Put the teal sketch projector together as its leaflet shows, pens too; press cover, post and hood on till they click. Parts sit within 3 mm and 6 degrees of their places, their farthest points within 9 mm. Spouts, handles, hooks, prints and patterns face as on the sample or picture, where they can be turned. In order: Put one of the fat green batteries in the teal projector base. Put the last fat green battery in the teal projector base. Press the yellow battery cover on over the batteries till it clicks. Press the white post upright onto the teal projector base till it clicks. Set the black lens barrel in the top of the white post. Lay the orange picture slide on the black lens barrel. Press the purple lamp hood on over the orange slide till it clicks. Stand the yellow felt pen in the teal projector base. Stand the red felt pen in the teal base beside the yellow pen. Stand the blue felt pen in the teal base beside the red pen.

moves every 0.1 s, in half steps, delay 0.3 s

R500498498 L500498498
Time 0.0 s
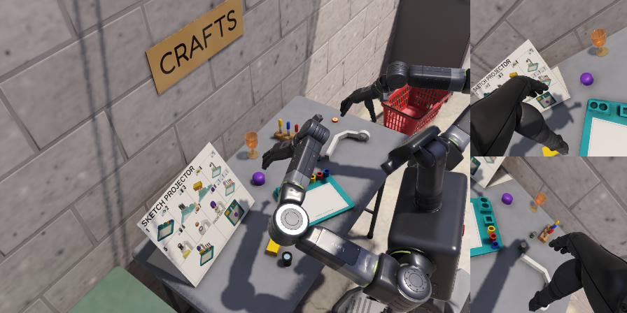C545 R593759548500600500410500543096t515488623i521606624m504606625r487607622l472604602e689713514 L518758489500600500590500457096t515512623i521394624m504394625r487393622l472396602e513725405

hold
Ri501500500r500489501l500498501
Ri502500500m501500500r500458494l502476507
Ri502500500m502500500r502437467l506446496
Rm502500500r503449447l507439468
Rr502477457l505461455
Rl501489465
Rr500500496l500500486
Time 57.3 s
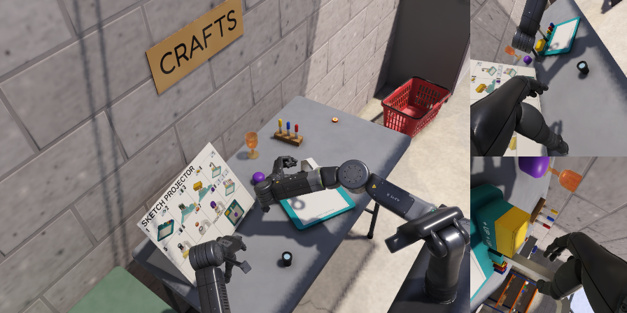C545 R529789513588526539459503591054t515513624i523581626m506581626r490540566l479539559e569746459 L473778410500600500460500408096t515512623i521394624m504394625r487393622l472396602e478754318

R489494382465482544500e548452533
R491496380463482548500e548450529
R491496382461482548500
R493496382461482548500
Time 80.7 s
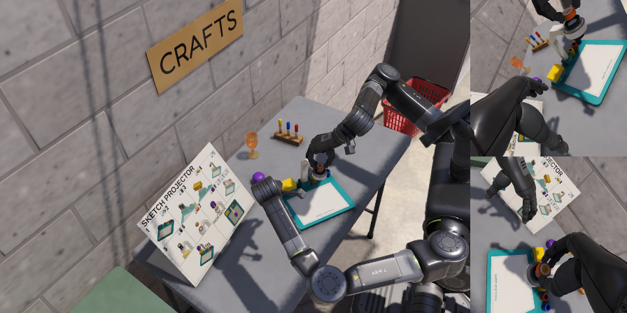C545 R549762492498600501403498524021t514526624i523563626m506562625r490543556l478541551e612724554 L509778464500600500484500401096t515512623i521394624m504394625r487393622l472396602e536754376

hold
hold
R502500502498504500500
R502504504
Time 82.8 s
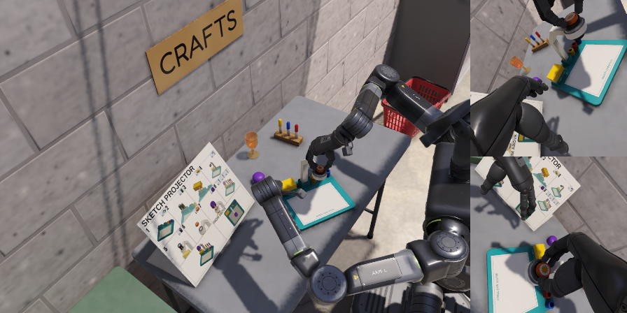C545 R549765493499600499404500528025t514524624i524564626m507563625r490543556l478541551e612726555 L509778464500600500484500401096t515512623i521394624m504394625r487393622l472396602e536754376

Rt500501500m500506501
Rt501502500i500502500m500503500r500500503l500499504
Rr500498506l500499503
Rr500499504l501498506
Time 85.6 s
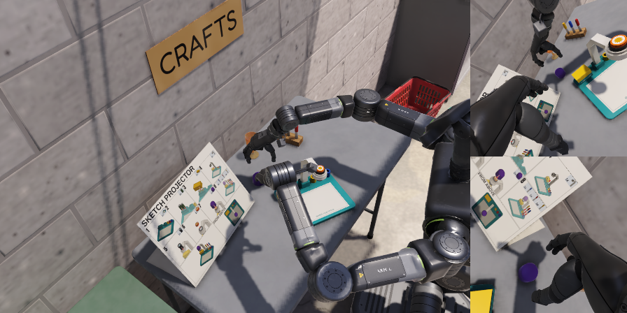C545 R496791528501600500401501510079t515499624i524594625m507594625r490540566l479539559e596748544 L508761464500600500527500404096t515512623i521394624m504394625r487393622l472396602e537744373

R502526500
R504510500
hold
hold
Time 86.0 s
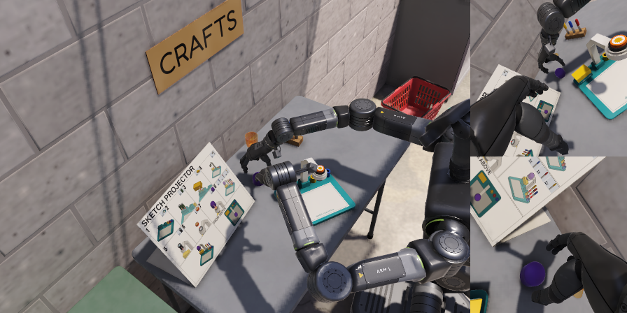C545 R493804529500600500400500509079t515499624i524594625m507594625r490540566l479539559e595754543 L508760464500600500527500404096t515512623i521394624m504394625r487393622l472396602e537744373

hold
hold
hold
L502498498
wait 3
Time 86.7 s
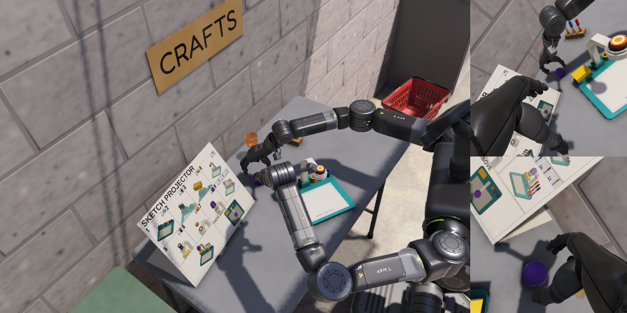C545 R493805529500600500400500509079t515499624i524594625m507594625r490540566l479539559e595754543 L508761464500600500527500404096t515512623i521394624m504394625r487393622l472396602e537744373

R502510500t500503500i500496500m500497500
R504524502t500506500i500494500m500495500
R504536502i500494500m500495500
R504536502t500505500i500494500m500495500
R502532500t500505500i500494500m500495500
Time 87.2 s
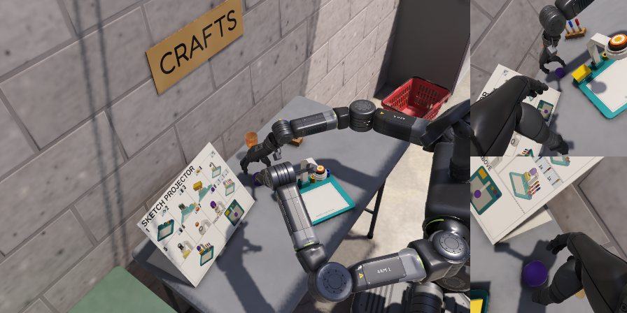C545 R493806529500600500400500509076t515501624i524591625m507592625r490540566l479539559e595756543 L508761463500600500527500404096t515512623i521394624m504394625r487393622l472396602e537744373

R502526500t500505500i500494500m500495500
R504516500t500505500i500495500m500495500
Rt500505500i500495500m500495500
Rt500505500i500495500m500495500
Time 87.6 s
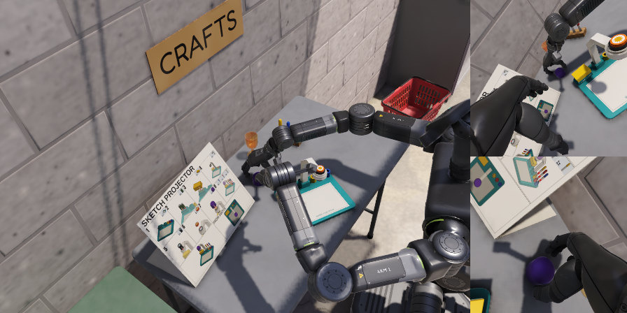C545 R493813530500600500400500509062t515507624i524583625m507586625r490540566l479539559e595759543 L508761463500600500527500404096t515512623i521394624m504394625r487393622l472396602e537744373

R502496500t500504500i500495500m500495500
Rt500504500i500495500m500495500
Rt500499500i500501500m500495500
Ri500501500m500495500
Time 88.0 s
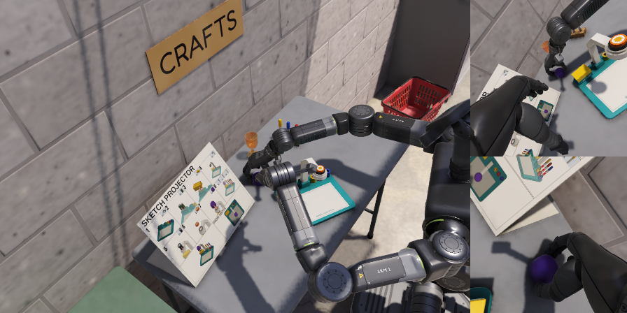C545 R494815530500600500400500509050t515513624i524577625m507580625r490540566l479539559e595760543 L508761463500600500527500404096t515512623i521394624m504394625r487393622l472396602e537744373

Rt500501500i499500500m499500500
Rt501516498i499492499m500495498r500500499l500500499
Rt502531493i499485497m500489496r500500497l500500497
Rt503539489i498481496m500482494
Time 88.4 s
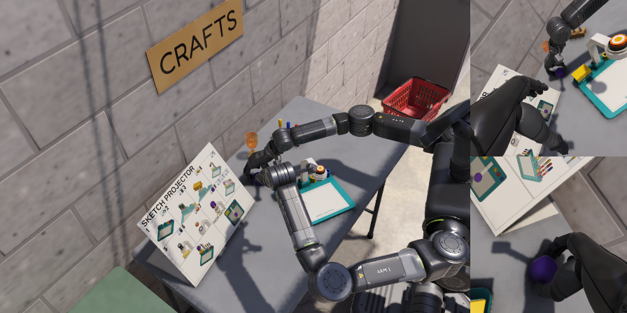C545 R494815529500600500400500509049t515512624i524577625m506575625r490540566l479539559e595760543 L508761463500600500527500404096t515512623i521394624m504394625r487393622l472396602e537744373

R504486500i498481496r500500497l501500497
R504468500t503538489i498479495m499480494r500500497l501501498
R510442495t503538488l501501498
R523422485r500500497l500500498e511456519
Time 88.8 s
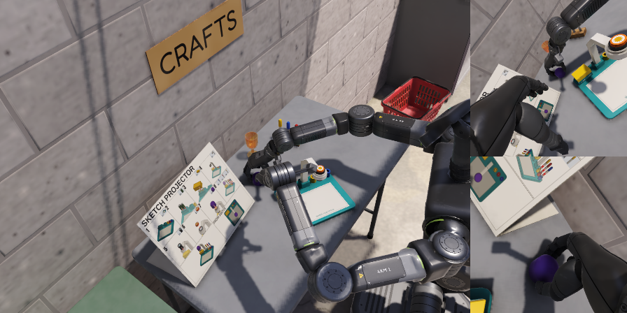C545 R494814529500600500400500509043t515517624i524575625m506575625r490540563l479539557e595760543 L508761463500600500527500404096t515512623i521394624m504394625r487393622l472396602e537744373

R541406475
R554398467i497480495r500501497l500500498
R562400460500502500500
R565400456
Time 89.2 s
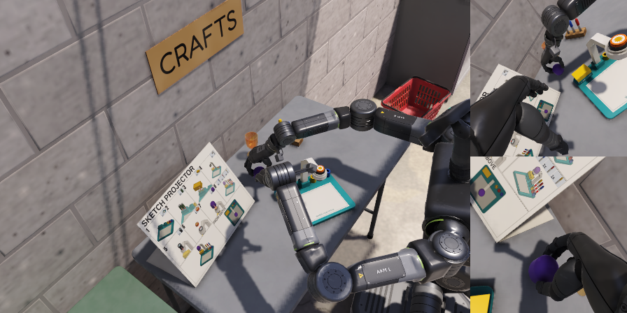C545 R497801527500600500400500509043t515516624i525574625m506574625r490540560l479540554e598752547 L508761463500600500527500404096t515512623i521394624m504394625r487393622l472396602e537744373

R567400456r500501498l500501498e523446519
R567400456e523442513
R567402456500502498500e523444509
R567400454t504538488r499502499l500501500e518448503
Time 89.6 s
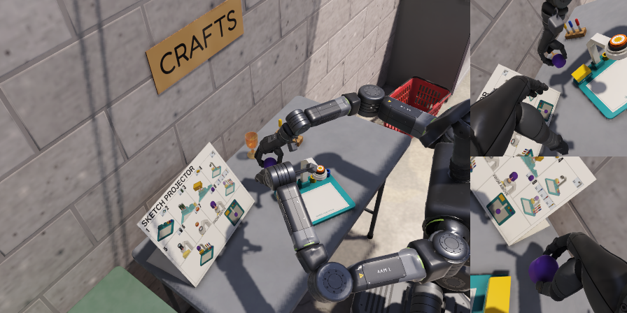C545 R509781519499600501401499510043t515516624i525574625m506574625r490541557l479540552e604742553 L508761463500600500527500404096t515512623i521394624m504394625r487393622l472396602e537744373

R567402456e518450501
R565400456e518446497
R567400454500502498500e515446491
R569400454e513442485
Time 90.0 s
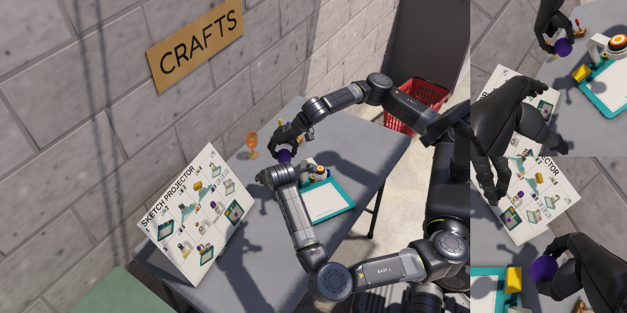C545 R522762510499600501401499511043t515516624i525574625m506574625r490543556l478542551e609731555 L508761463500600500527500404096t515512623i521394624m504394625r487393622l472396602e537744373

R567404454e517442485
R565412456
R562438460498502500500
R556470464
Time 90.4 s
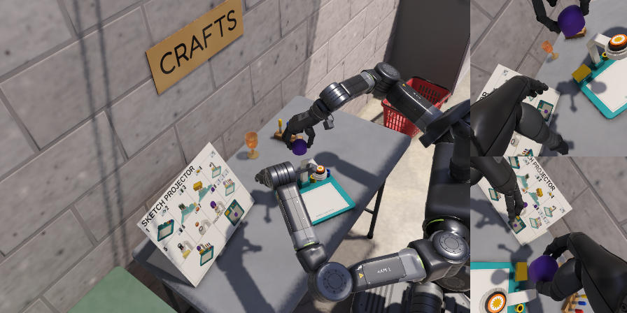C545 R535743501500600501401500512043t515516624i525574625m506574625r490543556l478542551e612719553 L508760463500600500527500404096t515512623i521394624m504394625r487393622l472396602e537744373

R546514473
R535552480
R521578487500500498500
R512586493
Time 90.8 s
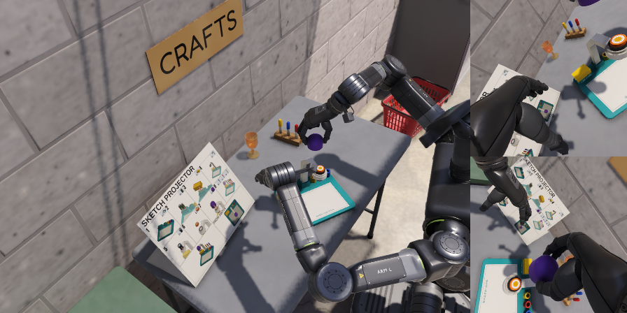C545 R546737494499600500401499513043t515516624i525574625m506574625r490543556l478542551e615715552 L508761463500600500527500404096t515512623i521394624m504394625r487393622l472396602e537744373

R506576498e499530516
R506554500
R504532500
R502516500
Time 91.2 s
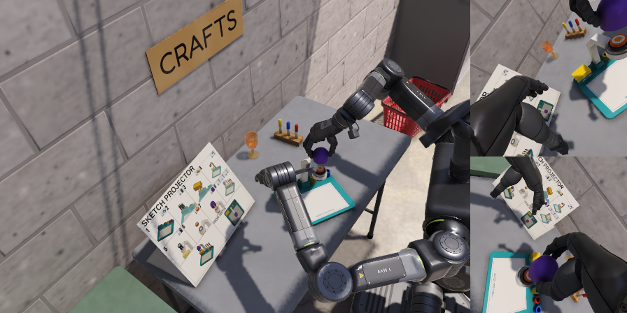C545 R549753492500600500401500513043t515516624i525574625m506574625r490543556l478542551e614721555 L508761463500600500527500404096t515512623i521394624m504394625r487393622l472396602e537744373

hold
R502500500
hold
hold
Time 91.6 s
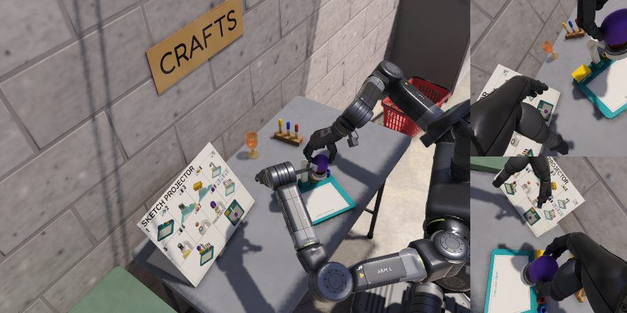C545 R549758492500600500401500513043t515516624i525574625m506574625r490543556l478542551e614723556 L508761463500600500527500404096t515512623i521394624m504394625r487393622l472396602e537744373

R502500502498500502500i496479495
R502504504496500504500
R502510504
R502512502
R502518500
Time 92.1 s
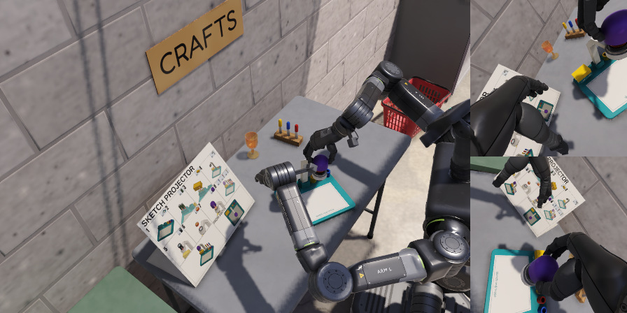C545 R549758492499600499401499513043t515516624i523575625m505574625r490543556l478542551e615724557 L508761463500600500527500404096t515512623i521394624m504394625r487393622l472396602e537744373

R502520500
R502520500
R504518502
R504516502
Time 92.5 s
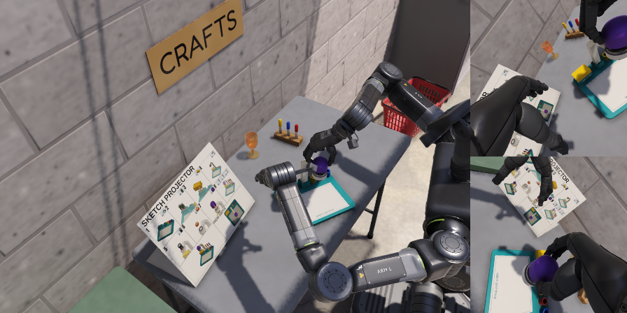C545 R549762493498600498401499513043t515516624i523575625m505574625r490543556l478542551e615726558 L508761463500600500527500404096t515512623i521394624m504394625r487393622l472396602e537744373

R502514500
R502516500
R502518500
R502524500500500500500
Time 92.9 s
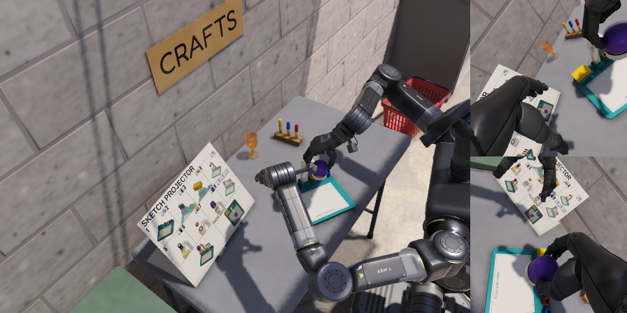C545 R549765493498600498401499513043t516516624i523575625m505574625r490543556l478542551e615728558 L508761463500600500527500404096t515512623i521394624m504394625r487393622l472396602e537744373

R502530500
R502536502t503539488i499480495m500482494
R502540502
R502540502
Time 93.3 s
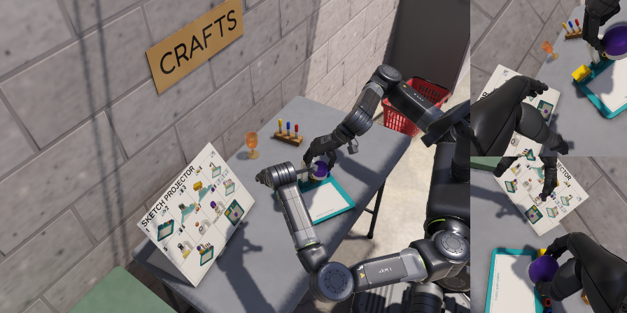C545 R549766492497600498401497513043t516516624i523574625m505574625r490543556l478542551e615729558 L508760463500600500527500404096t515512623i521394624m504394625r487393622l472396602e537744373

hold
hold
hold
hold
hold
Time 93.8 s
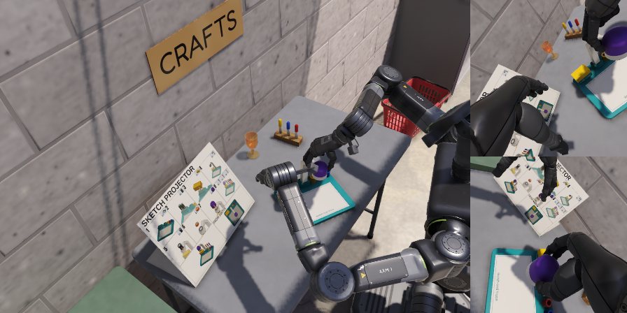C545 R549767493496600498401497513042t516516624i524574625m505573624r490543556l478542551e614730559 L509761463500600500527500404096t515512623i521394624m504394625r487393622l472396602e537744373

R504526502
R504512502
R504504502
R504496500
R504494500
R504492500
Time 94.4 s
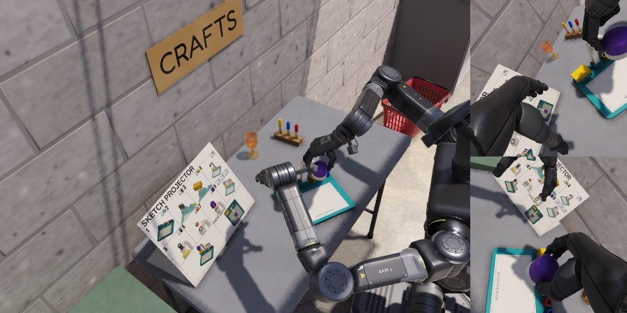C545 R548766493498600498401498513043t516516624i524574625m505574625r490543556l478542551e614729558 L508761463500600500527500404096t515512623i521394624m504394625r487393622l472396602e537744373

hold
hold
hold
hold
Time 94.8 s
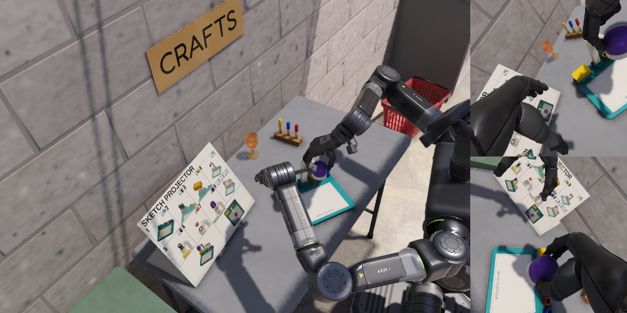C545 R549766493498600499401499513043t516516624i524574625m505574625r490543556l478542551e614729558 L508761463500600500527500404096t515512623i521394624m504394625r487393622l472396602e537744373

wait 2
Rt501520496i499490498m501490497
Rt500499500i500499500m500499500
Ri500501500m500501500
Rt500499500i500502500m499502500
Rt500499500i500502500m500502500
Ri500503500m500503500
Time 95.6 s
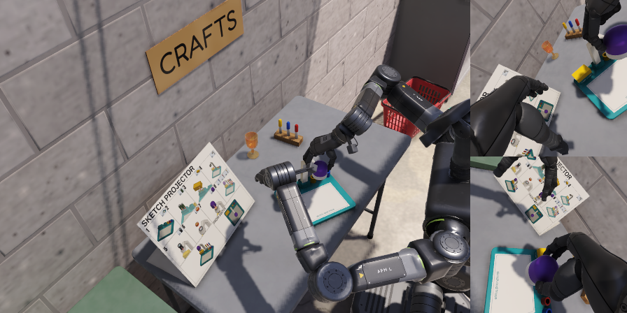C545 R549765493498600498401498513046t516514624i524575626m505575625r490543556l478542551e614728558 L508761463500600500527500404096t515512623i521394624m504394625r487393622l472396602e537744373

Rt500494500i500508500m501508500r500499504l501498502
Rt500490500i499510500m501511500l500499503
Rt499493500m501508500r500498507l501498505
Rt499498500l500499504
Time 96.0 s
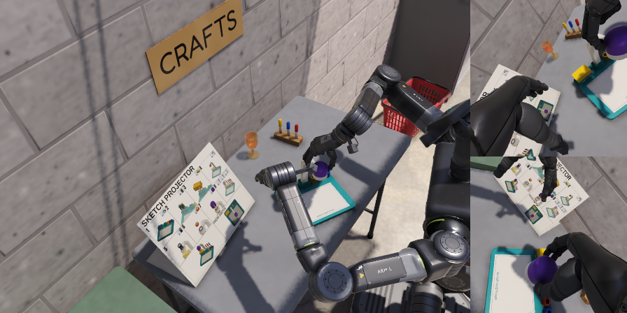C545 R549765493498600498401498513051t516512624i524578626m505578625r490543556l478542551e614728558 L508761463500600500527500404096t515512623i521394624m504394625r487393622l472396602e537744373

Rr500501503
Rt500502500r500500502l500500502
Rr500500502
Rl501500502
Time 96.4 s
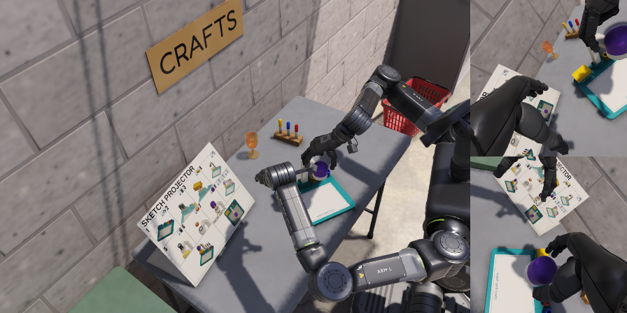C545 R549765493498600498401498513067t515505625i523587626m506587625r490541563l478540557e614728558 L508761463500600500527500404096t515512623i521394624m504394625r487393622l472396602e537744373

hold
Rr500499501
hold
R502496500t500502500i500498500m500497500
R502478500t500508500i500492500m500492500e502484496
R502458502t500507500i500493500
R502444506500502500500t500510499m500496499r500500499
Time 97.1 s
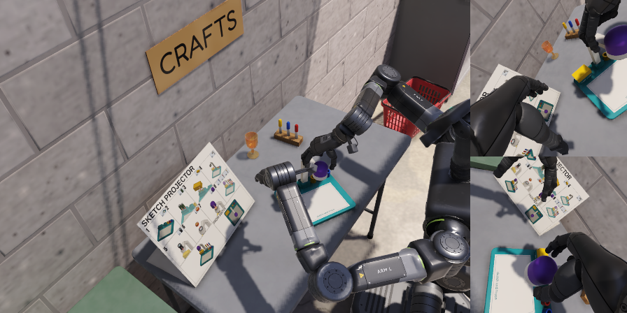C545 R549765493498600498401498513065t515506625i523587626m506587625r490540566l479540559e614728558 L508761463500600500527500404096t515512623i521394624m504394625r487393622l472396602e537744373

R499444518500506502500t500500499m500498500r501500500
R491458545498514502500t500503500i500496500m500496500r500500501
R483476575496524504500t500508499i500495499m500495499r500501500
R476494602494532504500t502524496i499488498m500489497r500500497l500500498
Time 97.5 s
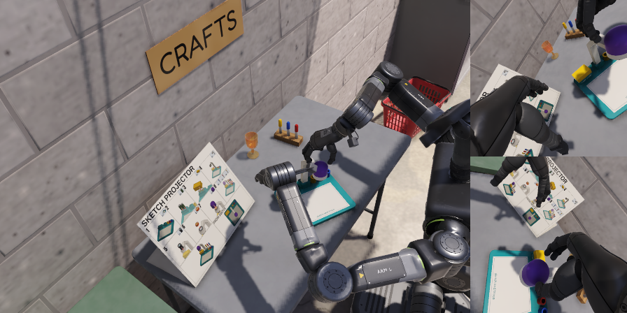C545 R548756494498600499401498515049t515516624i523580626m506579625r490540566l479540559e616724557 L508761463500600500527500404096t515512623i521394624m504394625r487393622l472396602e537744373

R473506616492536504500t500501500i500499500m501500500r499500500l500499500e540518532
R473516622492538506500r500500501
R473516620494540506500m500505502
R471518620494542506500
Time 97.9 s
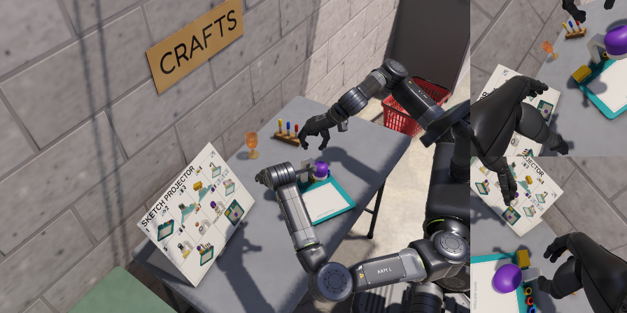C545 R544754512495600495406497534027t516529622i523571624m506571623r490540564l479539558e622726562 L508761463500600500527500404096t515512623i521394624m504394625r487393622l472396602e537744373

R471518620494542506500
R471518620494540506500
R471518620494540506500e508512507
R471516618492540506500
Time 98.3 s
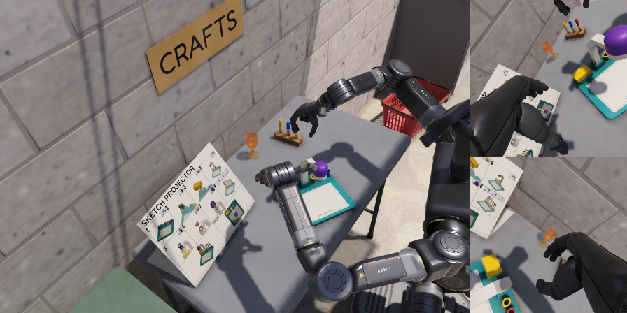C545 R537758536489599493419495559043t515518624i523576625m506576625r490540566l478539559e628731567 L508761463500600500527500404096t515512623i521394624m504394625r487393622l472396602e537744373

R471516618492542506500
R471516618494540506500
R473518616494540506500
R473524612494538506500
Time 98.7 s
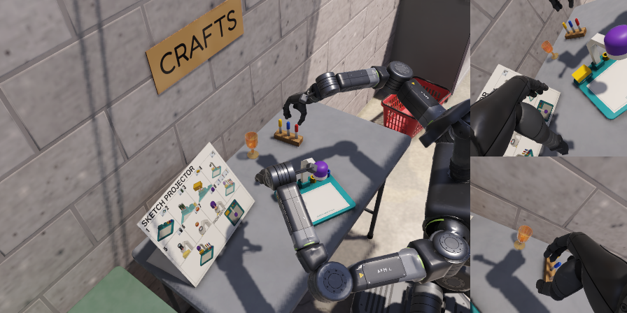C545 R531762560483598491439497579043t515518624i523576625m506576625r490540566l478539559e629734568 L508761463500600500527500404096t515512623i521394624m504394625r487393622l472396602e537744373

R474536606494536506500e469514488
R476552592496530504500
R481566575498524504500
R487578551500518504500 L502498498
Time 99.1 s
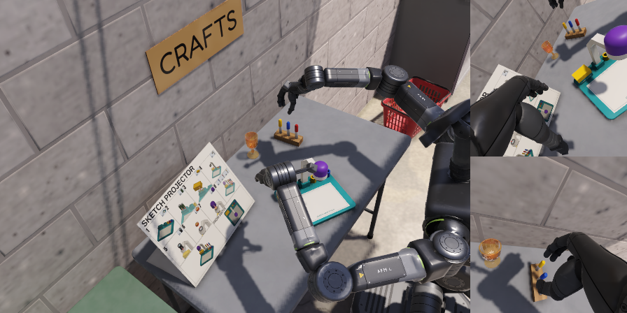C545 R525767583478597492461499592043t515518624i523576625m506576625r490540566l478539559e624737567 L508761464500600500527500404096t515512623i521394624m504394625r487393622l472396602e537744373

R492580529500510502500
R497566510
R500548502500502500500
R502524498
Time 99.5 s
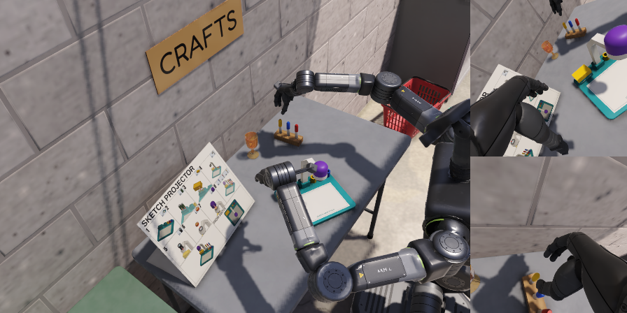C545 R522782595475597494474500596043t515518624i523576625m506576625r490540566l478539559e620743565 L508761464500600500527500404096t515512623i521394624m504394625r487393622l472396602e537744373

hold
hold
hold
hold
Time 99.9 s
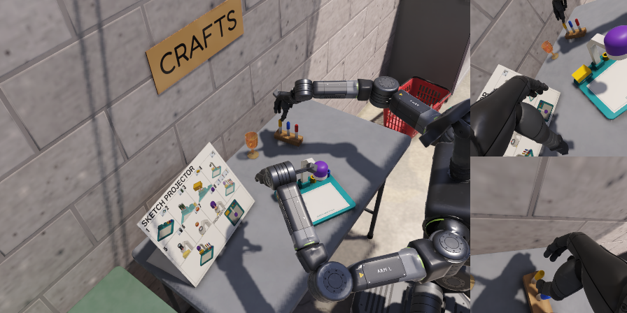C545 R522789595475597494475500597043t515518624i523576625m506576625r490540566l478539559e620747566 L508760463500600500527500404096t515512623i521394624m504394625r487393622l472396602e537744373

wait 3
R502514496t500505500i500495500m500495500
R502532496e500510500
R504540498i500495500m500495500
R502534498t500503500i500495500m500495500
R502520498t500503500i500495500m500495500
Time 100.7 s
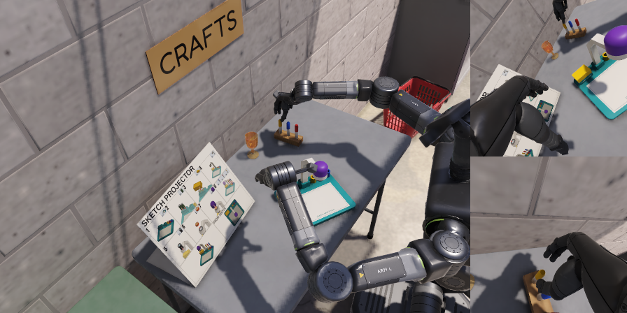C545 R522792595475597494475500597036t515522624i523572625m506573625r490540566l478539559e620748566 L508761463500600500527500404096t515512623i521394624m504394625r487393622l472396602e537744373

Ri500495500m500495500
Rt500503500i500495500m500495500
Rt500503500i500495500m500495500
Rt500503500i500495500m500495500
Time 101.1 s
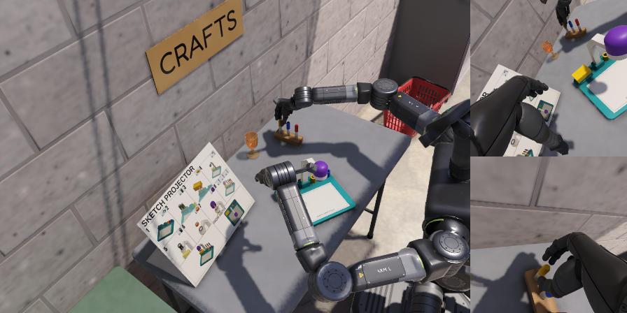C545 R522797595475597494475500597027t515525624i523566625m506567625r490540566l478539559e620750566 L508760464500600500527500404096t515512623i521394624m504394625r487393622l472396602e537744373

Rt500504500i500495500m500495500
Rt500504500i500495500m500495500
Rt500504500i500495500m500495500
Rt500504500i500494500m500495500
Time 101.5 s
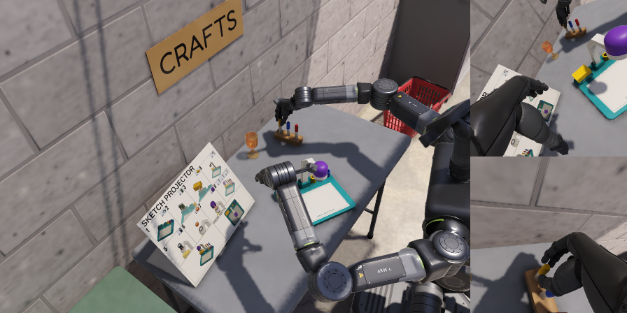C545 R522797595475597494475500597017t515528624i523560626m506560625r490540566l478539559e620750566 L508761463500600500527500404096t515512623i521394624m504394625r487393622l472396602e537744373

Rt500499500i500494500m500494500
Rt500503499i500498499m500498499
Rt500510498i499497498m500497498r500500498l501501499
Rt501517496i499497498m500497497r500500497l501501497
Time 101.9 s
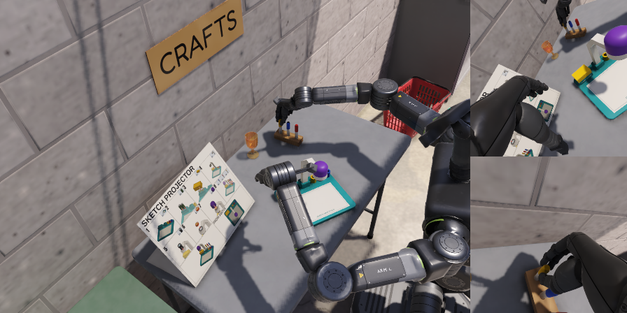C545 R522797595475597494475500597010t515530625i524555626m506555626r490540566l478539559e620750566 L508761463500600500527500404096t515512623i521394624m504394625r487393622l472396602e537744373

Rt501515496i499495498m500495497l501500497
Rt501512496
Ri498493497l501499498
hold
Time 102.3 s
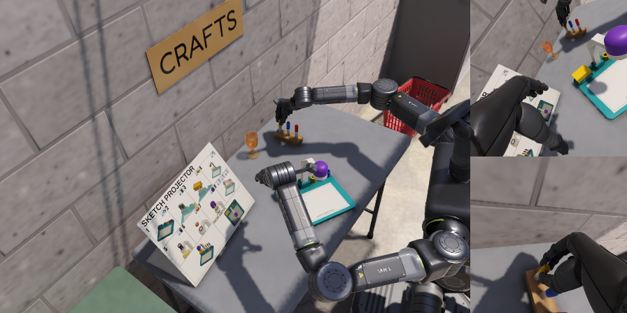C545 R522797595475597494475500597008t515533624i524556626m506556626r490540563l479539557e620750566 L508761463500600500527500404096t515512623i521394624m504394625r487393622l472396602e537744373

Ri498494498
hold
hold
hold
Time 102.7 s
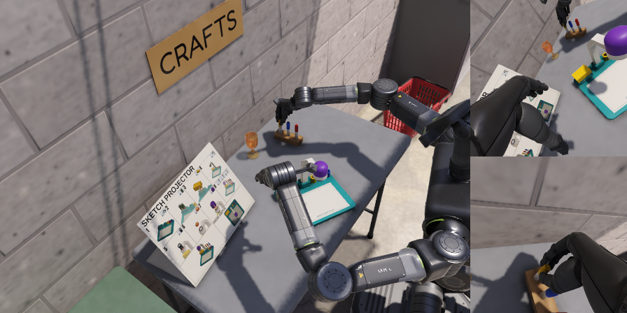C545 R522797595475597494475500597008t515532624i523555625m506556625r490540563l480538555e620750566 L508761463500600500527500404096t515512623i521394624m504394625r487393622l472396602e537744373

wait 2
R502476498
R502452498
R502420498
R502402496
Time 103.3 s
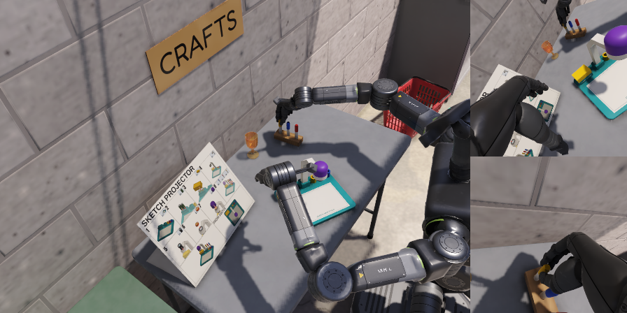C545 R522797595475597494475500597008t515533624i523556626m506556625r490540563l480538555e620749566 L508761463500600500527500404096t515512623i521394624m504394625r487393622l472396602e537744373

R504384492e493448488
R505376488e491442485
R509370481e493440482
R512376471500498500500e491446483
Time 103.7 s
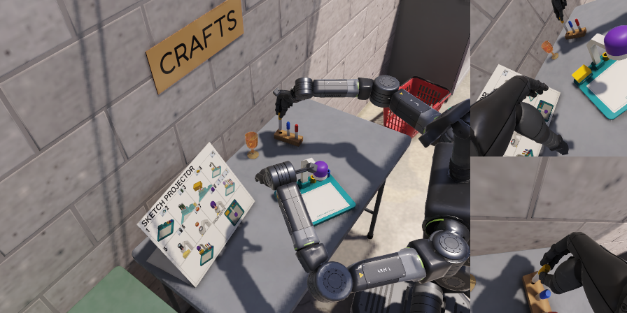C545 R522781595475597494475500597008t515533624i523556626m506556625r490540563l480538555e620742565 L508760463500600500527500404096t515512623i521394624m504394625r487393622l472396602e537744373

R517384455500496500500e501448486
R524400438500496500500
R531438416500494500500
R538474401500494500500
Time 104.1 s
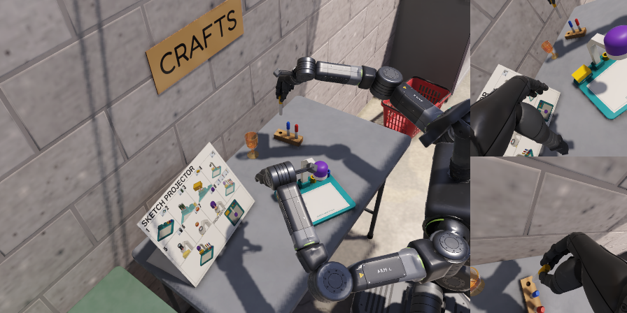C545 R524757590475597493474500597008t515533624i523556626m506556625r490540563l480538555e620730562 L508761463500600500527500404096t515512623i521394624m504394625r487393622l472396602e537744373

R541510391500494500500
R543526387500494500500e525504514
R545536385498492498500
R545536383498492498500
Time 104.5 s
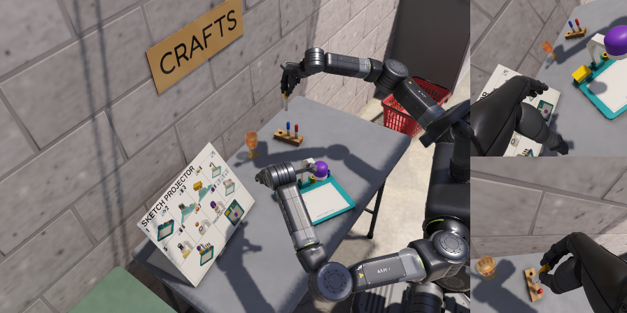C545 R530746573475597493470499595008t515533624i523556626m506556625r490540563l480538555e624727564 L508761463500600500527500404096t515512623i521394624m504394625r487393622l472396602e537744373

R545538383498492498500
R543540383500492500500
R541546389500494500500e482508493
R538556395498494498500e477504489
